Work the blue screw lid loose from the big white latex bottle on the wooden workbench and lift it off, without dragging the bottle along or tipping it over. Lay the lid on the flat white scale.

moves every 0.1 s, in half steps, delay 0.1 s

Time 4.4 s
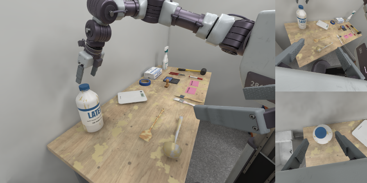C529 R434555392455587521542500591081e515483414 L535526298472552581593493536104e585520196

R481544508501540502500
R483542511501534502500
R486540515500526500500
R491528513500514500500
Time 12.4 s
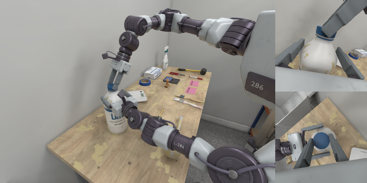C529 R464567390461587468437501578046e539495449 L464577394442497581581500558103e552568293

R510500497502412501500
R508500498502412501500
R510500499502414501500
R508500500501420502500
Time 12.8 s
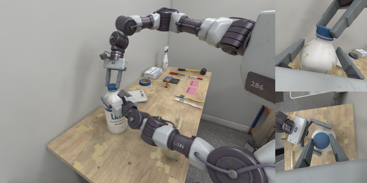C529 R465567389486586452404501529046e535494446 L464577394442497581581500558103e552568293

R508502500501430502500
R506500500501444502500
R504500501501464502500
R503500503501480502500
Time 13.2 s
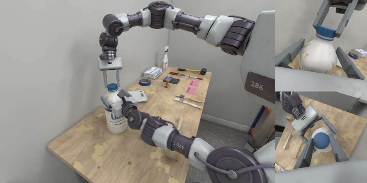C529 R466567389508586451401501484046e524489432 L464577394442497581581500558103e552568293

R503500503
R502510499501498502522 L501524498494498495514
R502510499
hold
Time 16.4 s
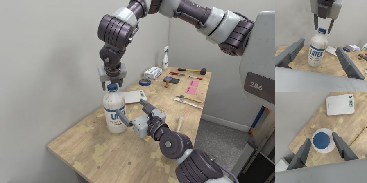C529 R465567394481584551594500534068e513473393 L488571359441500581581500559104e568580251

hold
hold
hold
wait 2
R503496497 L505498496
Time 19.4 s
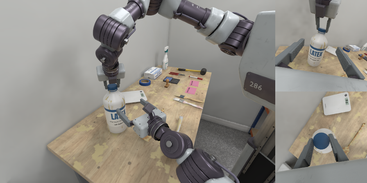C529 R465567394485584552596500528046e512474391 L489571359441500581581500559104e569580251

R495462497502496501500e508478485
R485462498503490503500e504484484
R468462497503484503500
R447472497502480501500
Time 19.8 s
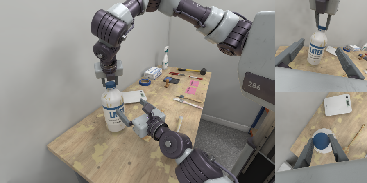C529 R462563394484584551595499531046e513471390 L488570359441500581581500559104e569580251

R427480499501478504500
R413488503501476504500
R411488503501474504500
R415486500503472503500
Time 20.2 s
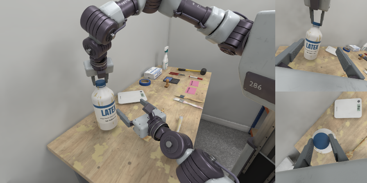C529 R448562395476584548589499545046e512473388 L488571359441500581581500559104e569580251

R429490498501474504500e479548485
R445494498501476504500e479554498
R466504500501482502500e483546499
R484510501501488502500e486534494
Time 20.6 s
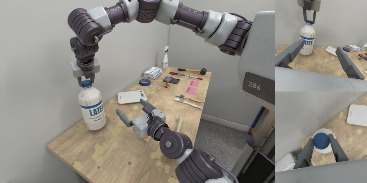C529 R432563395468584543580500560046e508481386 L488571359441500581581500559104e569580251

R497512497501492502500e489530497
R505510494e491526498
R509506495e489524493
R509508495e491522490
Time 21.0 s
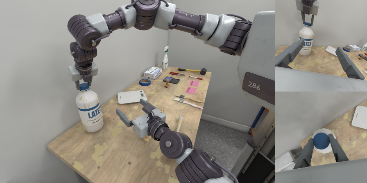C529 R428567396465584541576500565046e507486388 L488571360441500581581500559104e569580251

R507512496e491522490
Re493520492
hold
hold
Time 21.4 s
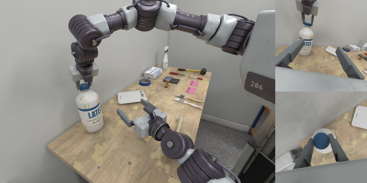C529 R429567396464583542576500565046e507488388 L489570359441500581581500559104e569580251

R506512498
hold
R505512496500492500500
R505512496500482500500
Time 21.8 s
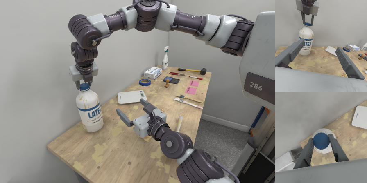C529 R428567396464584542576500565046e507488389 L489571359441500581581500559104e568580251

R505512496500466500500e504504557
R503512495500448500500e512512588
R503514495499432498500e523522612
R502512493499420498500e531530618
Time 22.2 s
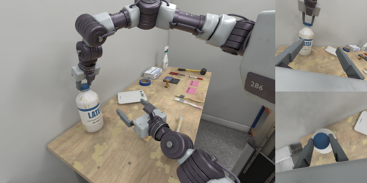C529 R428567395456583534561500579046e509487399 L489570359441500581581500559104e569579251

R502512493500416500500e537528610
R504512493499414498500e535526590
R505510490500414500500e533532576
R507510489500412500500e525534557
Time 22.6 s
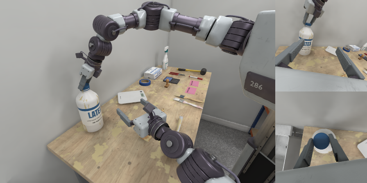C529 R427567394446584506510500600046e516490421 L489570360441500581581500559104e569579251

R510510491500412500500e514522531
R510510493500412500500e503514510
R512510492500414500500
R513512494500416500500
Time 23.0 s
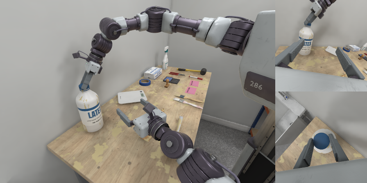C529 R428567393452584474451500587046e521494430 L489570359441500581581500559104e569580251

R513512494500424500500
R512512497500438500500
R510512497500456500500
R508510500502472499500 L502500499
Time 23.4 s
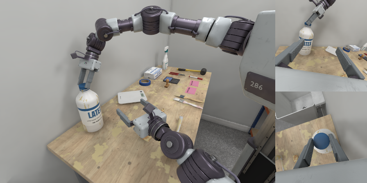C529 R429567392472584453414500552046e515495421 L489570359441500581581500559104e569580251

R508504500502486499500
R506498500
R508488500500498500500
R508478500
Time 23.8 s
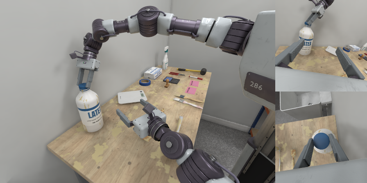C529 R429567392478584450408500540046e512495416 L489571359441500581581500559104e569580251

R508472500
R508474498
R505478496
R505492494
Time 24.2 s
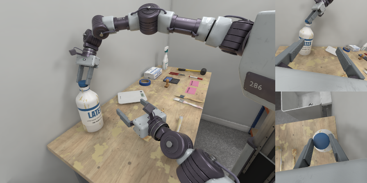C529 R429562392478584450408499540046e513493416 L489571359441500581581500559104e569580251

R505498494
R505500496
hold
hold
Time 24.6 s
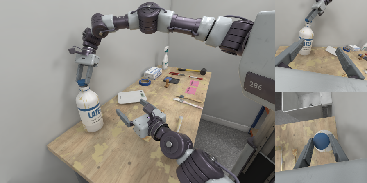C529 R429561391478584450408500540046e513492415 L489571359441500581581500559104e569580251

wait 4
R508498498
hold
hold
hold
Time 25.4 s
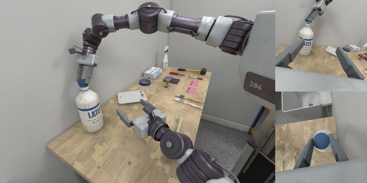C529 R429561392478584450408500540046e513492416 L489571359441500581581500559104e569580251

R512498507500504500500e499508498
R521498521500508500500e507508517
R538498545499516498500e530500560
R553500568499526498500e557496594
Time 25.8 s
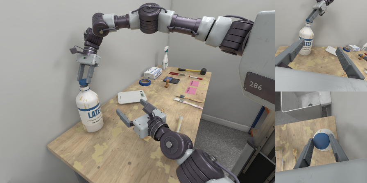C529 R430561393477584451409500542046e514492418 L489571359441500581581500559104e569580251

R568504588500540500500e584508621
R576512602500550500500
R578520606500558500500 L504498499
R577530604500564500500
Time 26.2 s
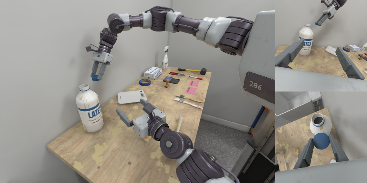C529 R442563410465584458423500564046e531494442 L489571360441500581581500559104e569580251

R571540600500568500500
R569546598500570500500
R564552596500570500500
R563558592500570500500
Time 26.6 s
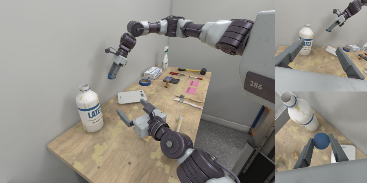C529 R457571432450584478461500592046e553505459 L489571359441500581581500559104e569579251

R564568589501570498500
R563576586501570498500
R562586582500568500500
R559594579501564502500
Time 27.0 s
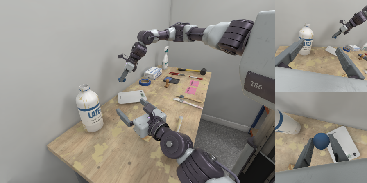C529 R469585450446584505509500600046e565513464 L489571359441500581581500559104e569579251

R557604573502556499500
R549606560502544499500
R538608545500528500500
R529602533501514502500
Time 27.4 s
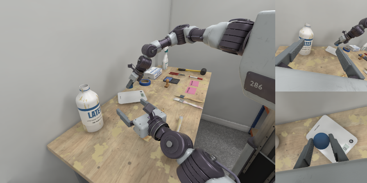C529 R480605465452584526547500588046e566514464 L489571359441500581581500559104e569579251

R518582518e464514484
R512562507500500500500e468518484
R506538498500500500500e477518486
R503522497
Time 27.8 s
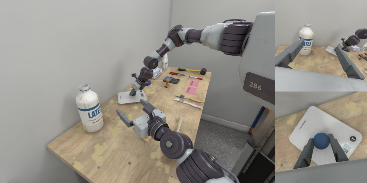C529 R484623470454584529553500585046e560517462 L489571359441500581581500559104e568580251

hold
R501500498
hold
hold
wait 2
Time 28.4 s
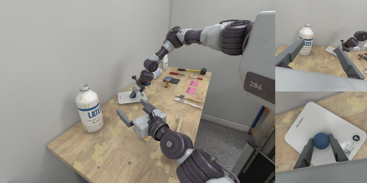C529 R484627470454584529553500585046e558518461 L489571359441500581581500559104e569580251

R500496500
hold
R499498498
hold
hold
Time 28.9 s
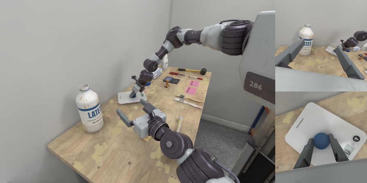C529 R484627470454584529553500585046e558518461 L489571359441500581581500559104e569580251

hold
R502496499500500500515
R502496499500500500510
hold
hold
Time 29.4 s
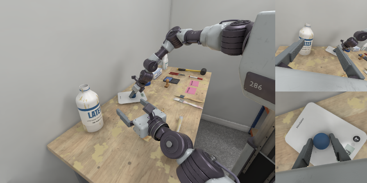C529 R483627470454584529553500585055e558518461 L489571359441500581581500559104e569580251

R504492499
R503482497
R505466496500500500540
R507448496500500500540
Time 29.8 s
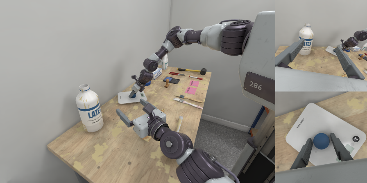C529 R483625470454584529553500585056e558518461 L489571359441500581581500559104e569580251

R511430495500500500540
R516414491500500500540
R519412488
R521418487
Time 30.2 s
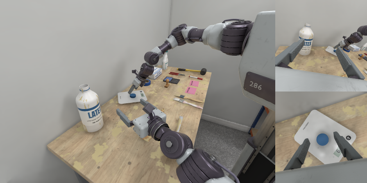C529 R485613469454584529553500585081e567514465 L489571359441500581581500559104e569580251

R519438488
R514456492
R509476495
R503488497
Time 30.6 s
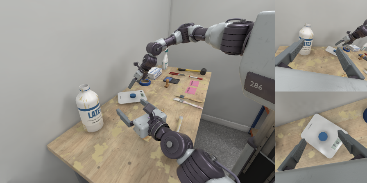C529 R489599467454584529553500585104e575513467 L489571359441500581581500559104e569580251

hold
hold
hold
hold
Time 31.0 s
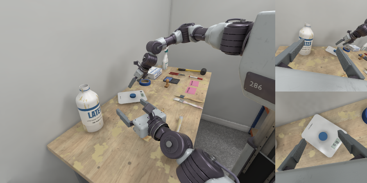C529 R489598467454584529553500585104e575513467 L489571359441500581581500559104e569580251

hold
hold
hold
hold
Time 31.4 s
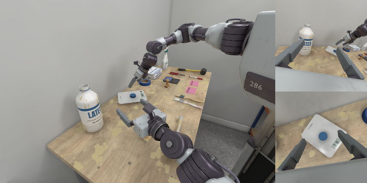C529 R489598467454584529553500585104e575513467 L489571359441500581581500559104e569580251

hold
hold
hold
hold
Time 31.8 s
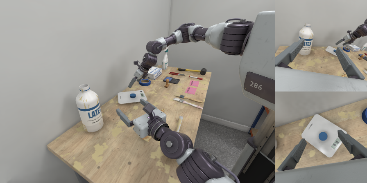C529 R489598467454584529553500585104e575513467 L489571359441500581581500559104e569580251

done
